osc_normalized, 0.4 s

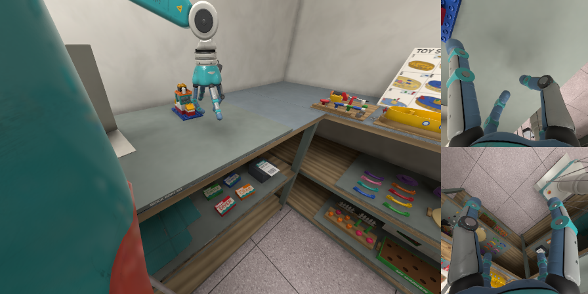R 456 -360 299, 0 0 -100, 1 100 0, 126, tips 0 -73 123, 72 0 123, 0 72 123, -72 0 123. L 388 454 106, 1 0 -100, 96 -27 1, 26, tips 0 20 123, 92 0 112, 0 -20 123, -92 0 112. Base. Head 52 34. Camera 132 69 274, 51 65 -57, 78 -62 0

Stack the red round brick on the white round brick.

[-0.001, 0.000, 0.001, 0.000, 0.000, 0.000, -1.00, 0.000, 0.000, 0.000, 0.000, 0.000, 0.000, 0.000, 0.000, 0.000, 0.000, 0.000, 0.000, 0.000, 0.000, 0.000, 0.000, 0.000, 0.000, 0.58, 0.000, 0.000, 0.000, 0.000, 0.000, 0.000, 0.000, 0.000, 0.000, 0.000, 0.000, 0.000, -0.363, 0.014, -0.040, 0.000, 0.000]
